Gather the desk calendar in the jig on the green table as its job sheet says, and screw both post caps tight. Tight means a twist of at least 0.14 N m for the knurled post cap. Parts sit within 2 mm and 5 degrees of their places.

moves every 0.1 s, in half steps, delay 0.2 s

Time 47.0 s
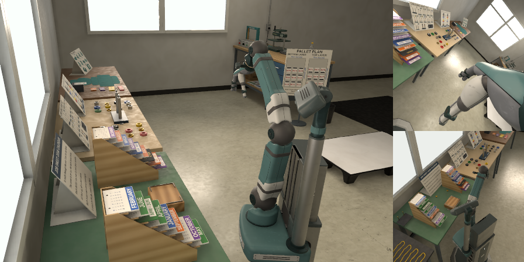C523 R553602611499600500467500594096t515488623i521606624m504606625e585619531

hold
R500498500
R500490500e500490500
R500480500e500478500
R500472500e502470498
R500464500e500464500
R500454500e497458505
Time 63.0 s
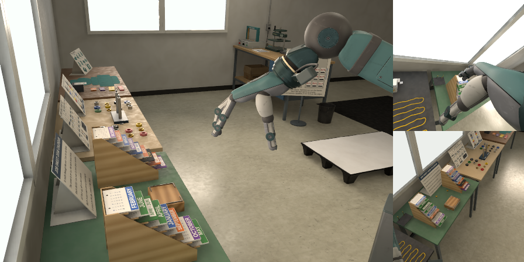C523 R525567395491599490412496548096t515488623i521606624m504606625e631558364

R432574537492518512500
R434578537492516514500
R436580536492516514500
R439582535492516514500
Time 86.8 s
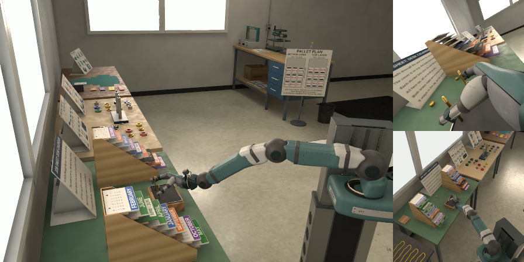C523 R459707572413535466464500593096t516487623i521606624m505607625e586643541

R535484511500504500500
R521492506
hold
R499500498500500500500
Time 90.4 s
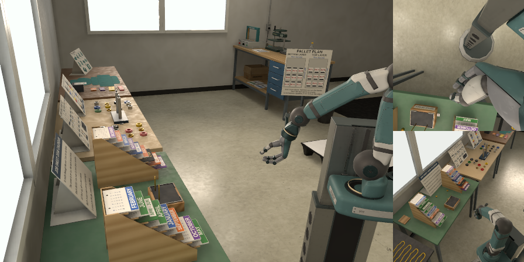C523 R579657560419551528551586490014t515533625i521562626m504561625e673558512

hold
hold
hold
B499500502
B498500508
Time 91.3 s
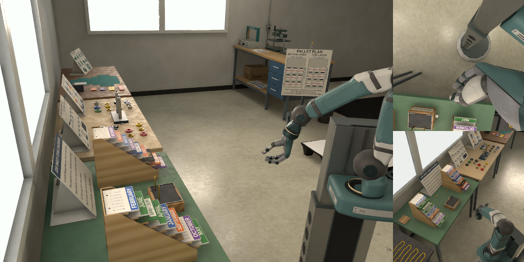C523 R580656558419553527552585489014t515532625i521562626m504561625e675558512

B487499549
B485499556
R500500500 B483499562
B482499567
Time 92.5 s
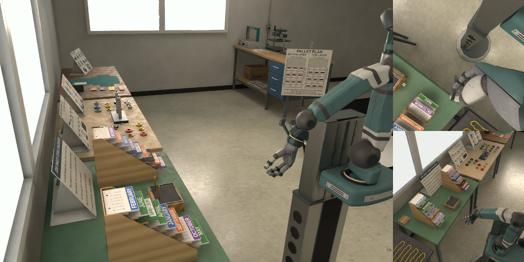C523 R577656526418552477549585520014t515532625i521562626m504561625e681558540

B479498576
B481498571
B482499567
B483499562
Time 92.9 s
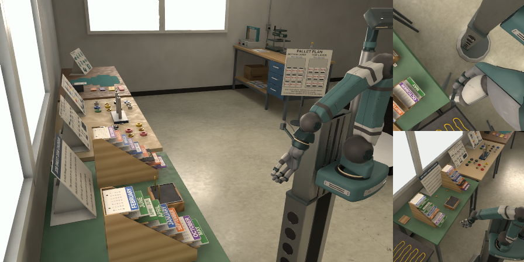C523 R580656513426553458543585531014t515532625i521562626m504561625e678558552

R500500500 B484499557
B486499550
B489499543
B491499535
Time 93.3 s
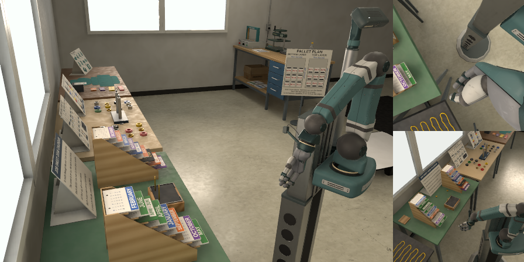C523 R585656505434553447537585537014t515532625i521562626m504561625e674558561

R500500500 B493499527
B495499518
B497499510
B497499502
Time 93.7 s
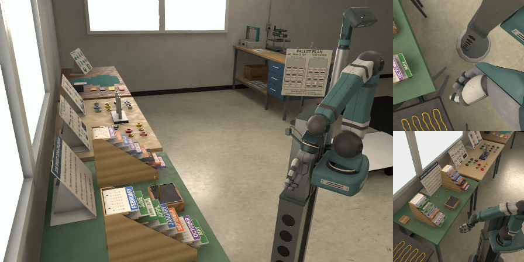C523 R589656500440553439533585542014t515532625i521562626m504561625e671558565

R500500500 B493499495
B485500488
B476500481
B468500474
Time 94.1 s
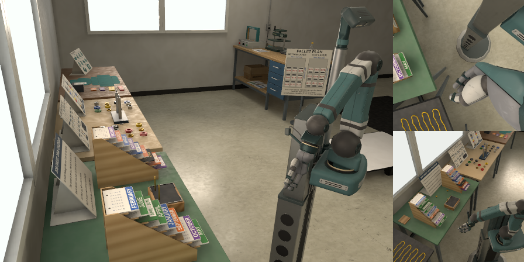C523 R587656501440552439532585542014t515532625i521562626m504561625e670558567

B461501468
B454501462
R499500501 B448502459
B443503455
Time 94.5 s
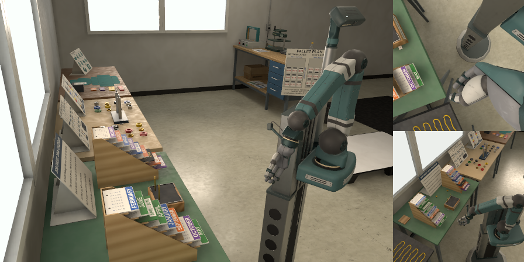C523 R573656512437552443535585540014t515532625i521562626m504561625e659558573

R499500502 B438503453
B434503452
B432504449
B430504448
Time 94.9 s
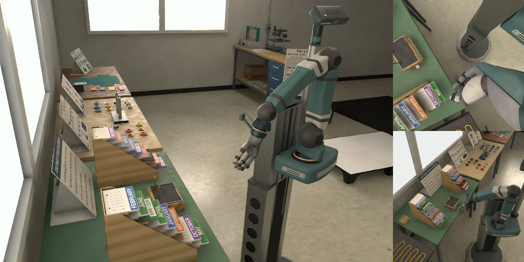C523 R543656541429553452540585535014t515532625i521562626m504561625e639558586

B429504449
B429504450
B431504451
B434504454
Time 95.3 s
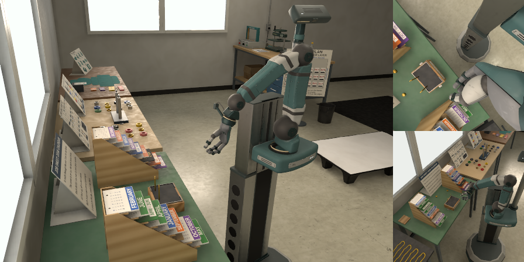C523 R515657577423553464545585528014t515532625i521562626m504561625e618558606

B437504457
B441503461
B446503465
B452502468
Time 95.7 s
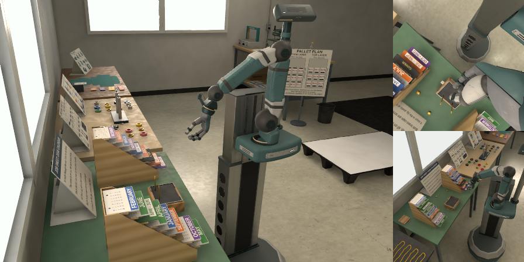C523 R494657614419553476549585521014t515532625i521562626m504561625e600558628

B459502473
B466502477
B474501483
R501500496 B482501490
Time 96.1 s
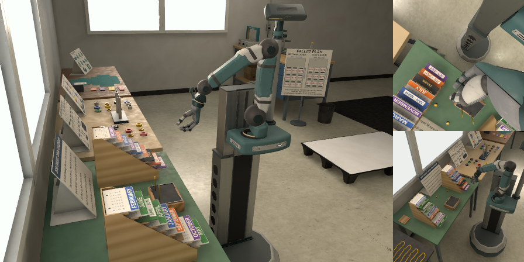C523 R483656641417553484550585516014t515532625i521562626m504561625e589558646

B490501494
hold
hold
hold
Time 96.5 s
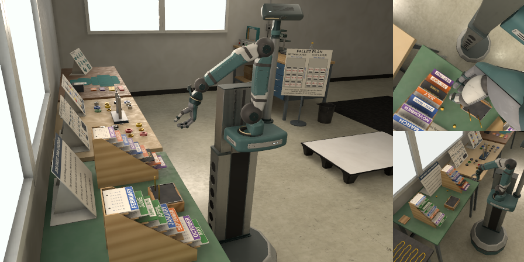C523 R480657649416553486551585515014t515532625i521562626m504561625e586558654

R500500502
hold
hold
hold
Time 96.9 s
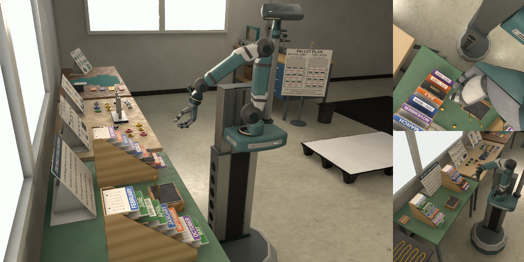C523 R480657649416553486551585515014t515532625i521562626m504561625e586558654

B500500500
R500496500
R500486500e500486500
R500476500e498472500
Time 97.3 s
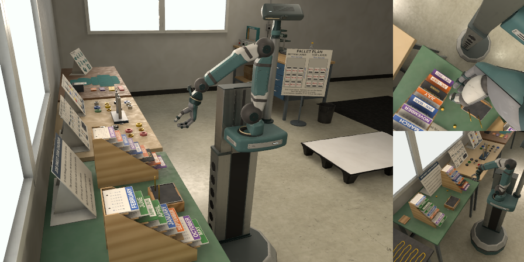C523 R480656649416553486551585515014t515532625i521562626m504561625e585558654

R500468500e498464500
R500460500e502462500
R500450500e506460501
R500450500e504460501
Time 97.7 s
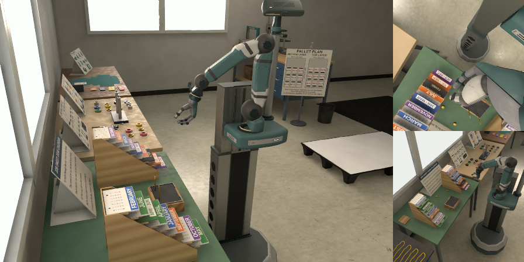C523 R480650649416553486551585515014t515532625i521562626m504561625e586553654

R500454500e502460500
R500458500e500460500
R500458500e500460500
R500462500e498460500
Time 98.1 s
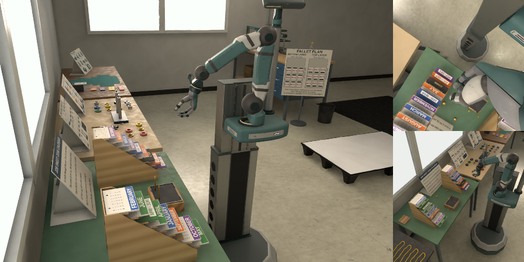C523 R480640649416553486551585515014t515532625i521562626m504561625e587544654

R500460500e498460500
R500462500e498458500
R500460500e498458500
R500458500e500458500
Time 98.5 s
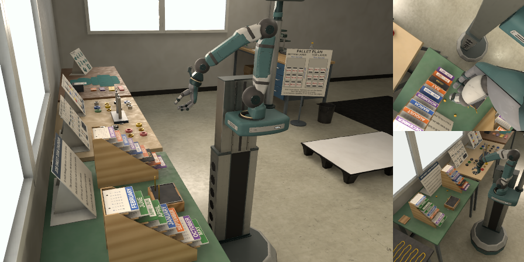C523 R480631649416553486551585515014t515532625i521562626m504561625e587536654

R500456500e502458500
R500456500e500458500
R500458500e500458500
R500460500e498458500
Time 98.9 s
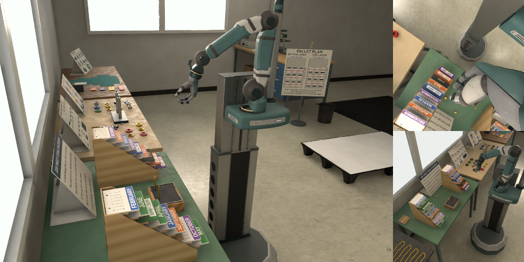C523 R480622649416553486551585515014t515532625i521562626m504561625e587526654

R500460500e498458500
R500460500e498458500
R500460500e500458500
R500458500e500458500
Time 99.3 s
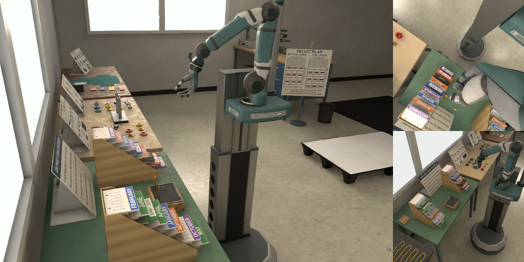C523 R480614649416553486551585515014t515532625i521562626m504561625e587517654

R500460500e498458500
R500466500e494458499
R500476500e492464500
R498488500e496480499
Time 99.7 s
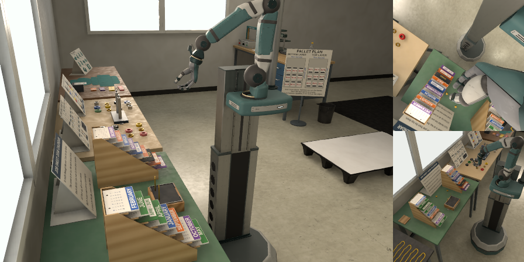C523 R481604649416553486551585515014t515532625i521562626m504561625e586508654

hold
hold
hold
hold
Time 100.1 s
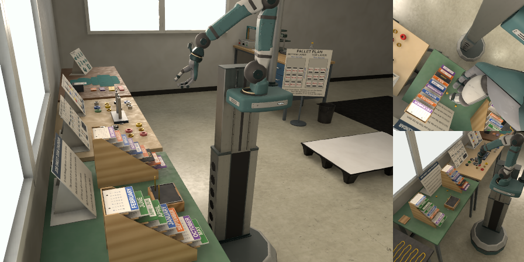C523 R480602649416553486551585515014t515532625i521562626m504561625e585503654

hold
E495501
E477503
E448507
E415512
E386517
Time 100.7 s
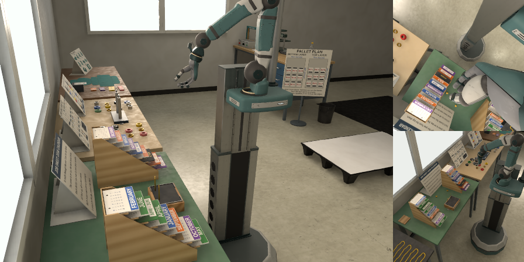C523 R480602649416552486551585515014t515532625i521562626m504561625e585503654

E364520
E351522
E349522
E356521
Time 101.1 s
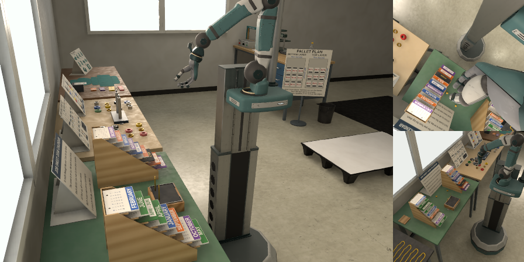C523 R480602649416552486551585515014t515532625i521562626m504561625e585503654

E374518
E400514
E433510
hold
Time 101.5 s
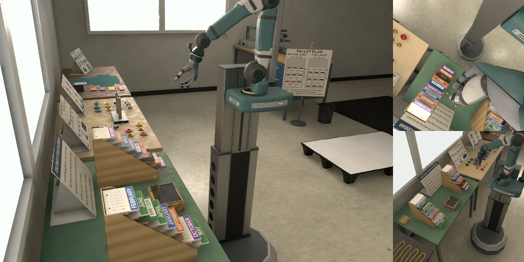C523 R480602649416552486551585515014t515532625i521562626m504561625e585503654

hold
hold
hold
hold
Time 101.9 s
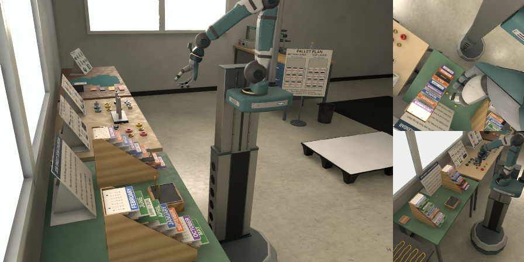C523 R480601649416552486551585515014t515532625i521562626m504561625e585503654

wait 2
R478520496
R453544492501498498500
R433560489
R423568486501498498500
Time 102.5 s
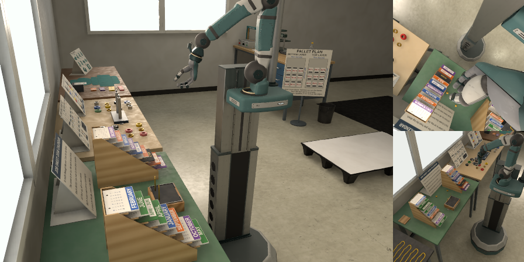C523 R479603649416552486551585515014t515532625i521562626m504561625e582503653

R423570486
R424570487501498498500
R424570487
R423572486
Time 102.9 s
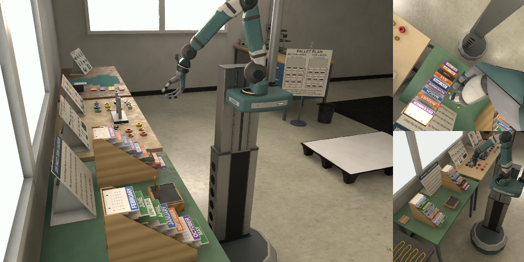C523 R465616647417554485552584515014t515532625i521562626m504561625e557505651

R421572486500500500500
R423572486501498498500
R423570486501498498500
R423570486
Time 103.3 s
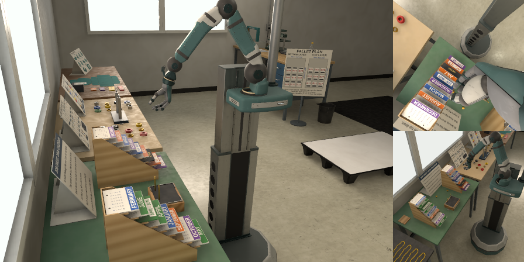C523 R446633644418555484553583516014t515532625i521562626m504561625e534515649

R423570486500500500500
R423570486501500498500
R423564486500498496500
R423554485501498494500
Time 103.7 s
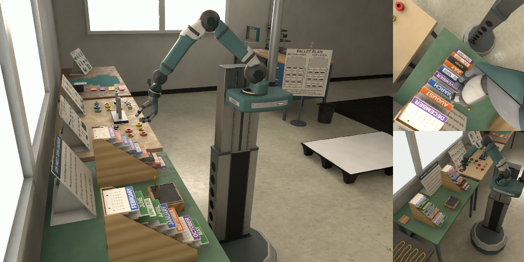C523 R429649641419557484555582517014t515532625i521562626m504561625e515530647

R428538480502498492500
R435522479501498489500
R452512485502498490500
R471506491501498494500
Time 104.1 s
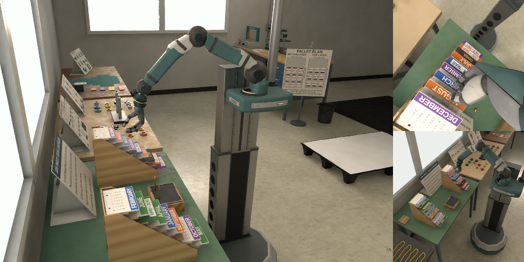C523 R412661637423561483559579518014t515532625i521562626m504561625e503548645

R486500496
hold
hold
hold
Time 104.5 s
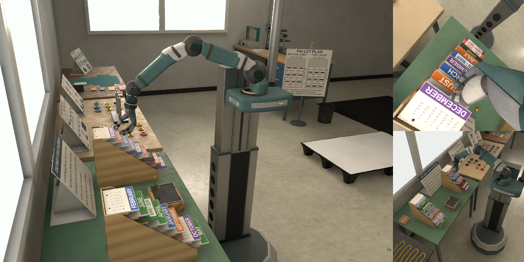C523 R405663635427566482563575519014t515532625i521562626m504561625e499557644

hold
R491502496
R482506492
R480506491
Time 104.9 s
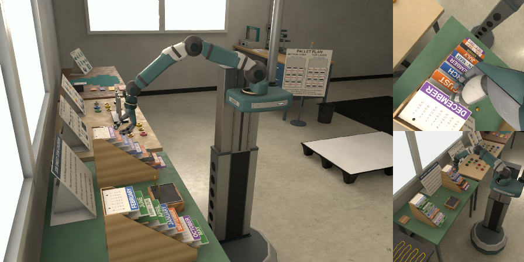C523 R405663635427566482563575519014t515532625i521562626m504561625e499556644

R480504491
R482502492
R483500494
R483500494
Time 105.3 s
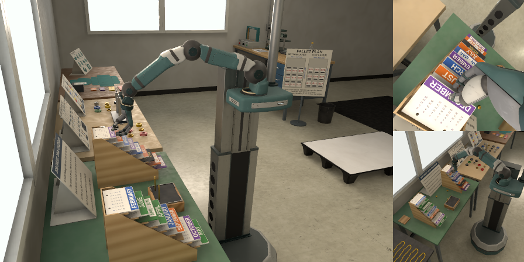C523 R401664633427566482563575519014t515532625i521562626m504561625e497561643

R485500493500498500500
R493500497
hold
R500500500
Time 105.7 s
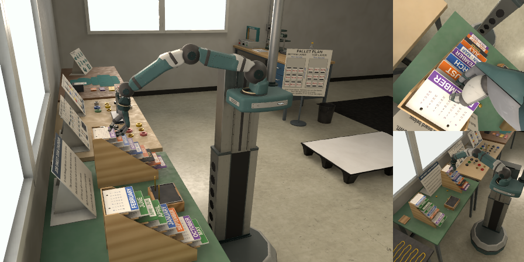C523 R397664632427566482563575520014t515532625i521562626m504561625e496566642

hold
Rt500507500i500494500m500495500
hold
Rt500507500i500493500m500495500
